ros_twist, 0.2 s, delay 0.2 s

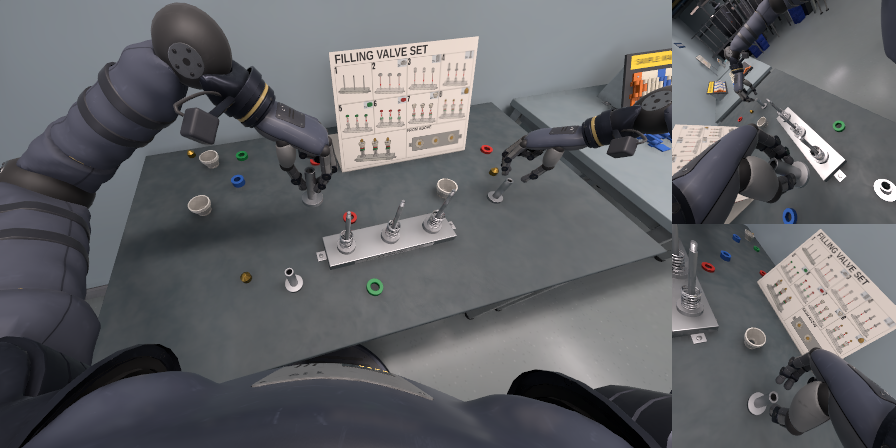R 568 -420 98, -1 0 -100, 64 77 -1, 27, tips 15 26 124, 24 68 126, 6 68 126, -10 40 66, -21 39 60. L 400 66 207, 0 0 -100, -12 99 0, 10, tips 15 -35 125, 23 -60 125, 6 -60 125, -10 -42 56, -22 -42 51. Base. Camera 121 4 504, 55 3 -83, 6 -100 0

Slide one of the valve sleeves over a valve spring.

right_twist: {linear: {x: 0.000, y: 0.000, z: 0.000}, angular: {x: 0.00, y: 0.00, z: 0.00}}
right_gripper: {position: 0.028}
right_thumb: {thumb_x: 0.000, thumb_y: 0.000, thumb_z: 0.000}
right_index: {index_x: 0.000, index_y: 0.000, index_z: 0.000}
right_middle: {middle_x: 0.000, middle_y: 0.000, middle_z: 0.000}
right_ring: {ring_x: 0.000, ring_y: 0.000, ring_z: 0.000}
right_little: {little_x: 0.000, little_y: 0.000, little_z: 0.000}
left_twist: {linear: {x: 0.015, y: -0.227, z: 0.010}, angular: {x: -0.02, y: -0.01, z: -0.16}}
left_gripper: {position: 0.000}
left_thumb: {thumb_x: 0.000, thumb_y: 0.000, thumb_z: 0.000}
left_index: {index_x: 0.000, index_y: 0.000, index_z: 0.000}
left_middle: {middle_x: 0.000, middle_y: 0.000, middle_z: 0.000}
left_ring: {ring_x: 0.000, ring_y: 0.000, ring_z: 0.000}
left_little: {little_x: 0.000, little_y: 0.000, little_z: 0.000}
cmd_vel: {linear: {x: 0.000, y: 0.000}, angular: {z: 0.00}}
